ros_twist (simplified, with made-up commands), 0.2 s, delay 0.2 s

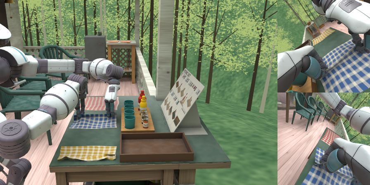R 531 197 43, -1 0 -100, -29 96 1, 0, tips 20 47 154, 30 61 154, 7 60 154. L 702 249 44, 0 0 -100, -28 96 0, 0, tips 21 -47 154, 31 -63 155, 6 -59 154. Base. Camera 1215 -1056 633, -24 92 -31, 97 26 1

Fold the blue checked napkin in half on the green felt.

right_twist: {linear: {x: 0.005, y: 0.002, z: 0.094}, angular: {x: 0.00, y: 0.00, z: 0.00}}
right_gripper: {position: 0.000}
right_thumb: {thumb_x: 0.000, thumb_y: 0.000, thumb_z: 0.000}
right_index: {index_x: 0.000, index_y: 0.000, index_z: 0.000}
right_middle: {middle_x: 0.000, middle_y: 0.000, middle_z: 0.000}
left_twist: {linear: {x: 0.002, y: -0.003, z: 0.090}, angular: {x: 0.00, y: 0.00, z: 0.00}}
left_gripper: {position: 0.000}
left_thumb: {thumb_x: 0.000, thumb_y: 0.000, thumb_z: 0.000}
left_index: {index_x: 0.000, index_y: 0.000, index_z: 0.000}
left_middle: {middle_x: 0.000, middle_y: 0.000, middle_z: 0.000}
cmd_vel: {linear: {x: 0.000, y: 0.000}, angular: {z: 0.00}}
